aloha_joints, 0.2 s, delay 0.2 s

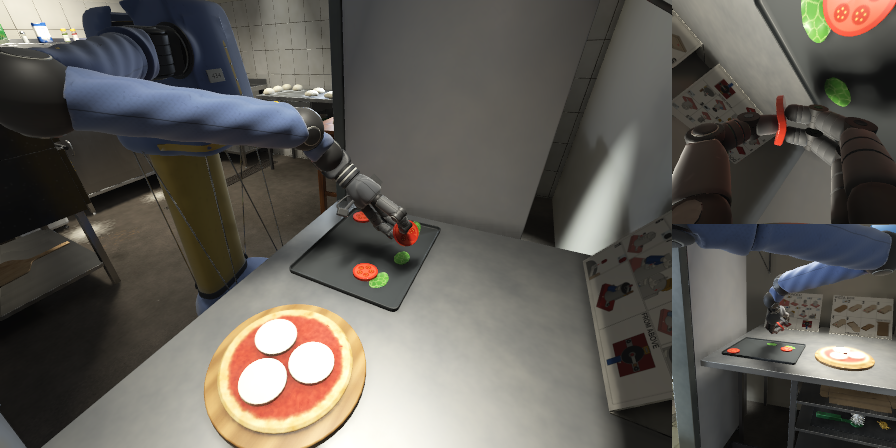R joints 85 62 -102 113 -37 -47 -13, 880 -386 112, 76 -8 -64, -42 70 -59, 3, tips 0 -15 159, 15 10 161, -15 11 161. Torso joints 721. Base. Camera 946 -1018 516, -31 80 -52, 94 33 -4
[1.476, 1.078, -1.779, 1.965, -0.646, -0.819, -0.230, 0.02, 0.000, -0.015, 0.159, 0.015, 0.010, 0.161, -0.015, 0.011, 0.161, 0.721, 0.000, 0.000, 0.000]

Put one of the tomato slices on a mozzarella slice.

[1.435, 1.189, -1.754, 1.982, -0.503, -0.757, -0.097, 0.00, 0.000, -0.013, 0.158, 0.015, 0.007, 0.159, -0.015, 0.008, 0.159, 0.722, 0.000, 0.000, 0.000]
